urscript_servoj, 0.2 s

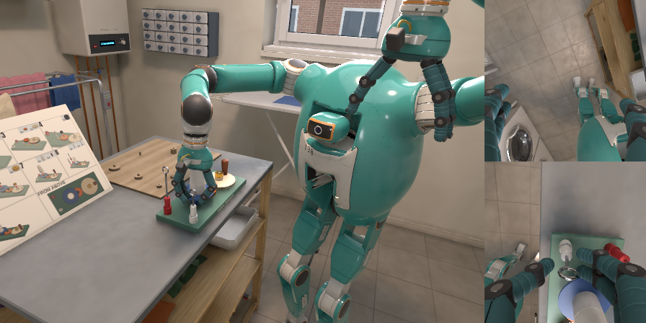R joints 90 45 -73 85 87 -88 116, 520 -119 102, 4 -2 -100, 55 -84 4, 25, tips 0 -22 146, 12 21 147, -12 21 146. L joints 116 79 -66 96 118 -115 141, 395 279 405, 0 0 -100, 0 -100 0, 126, tips 0 75 145, 12 -74 147, -12 -74 147. Torso joints 481. Base. Camera 899 482 540, -61 -67 -42, -76 65 5
servoj([1.5623, 0.7801, -1.2734, 1.4886, 1.5258, -1.5272, 2.0238]) # right
rq_move(203) # right
set_thumb([0.000, -0.022, 0.146]) # right
set_index([0.012, 0.021, 0.147]) # right
set_middle([-0.012, 0.021, 0.146]) # right
servoj([2.0203, 1.3747, -1.1526, 1.6679, 2.0675, -2.0069, 2.4549]) # left
rq_move(0) # left
set_thumb([0.000, 0.075, 0.145]) # left
set_index([0.012, -0.074, 0.147]) # left
set_middle([-0.012, -0.074, 0.147]) # left
set_torso([0.481])
set_base([0.000, 0.000, 0.0000])

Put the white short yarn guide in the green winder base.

servoj([1.6071, 0.7937, -1.2421, 1.4855, 1.5641, -1.5840, 2.0185]) # right
rq_move(199) # right
set_thumb([0.000, -0.024, 0.146]) # right
set_index([0.012, 0.023, 0.147]) # right
set_middle([-0.012, 0.023, 0.146]) # right
set_base([0.000, 0.000, 0.0002])
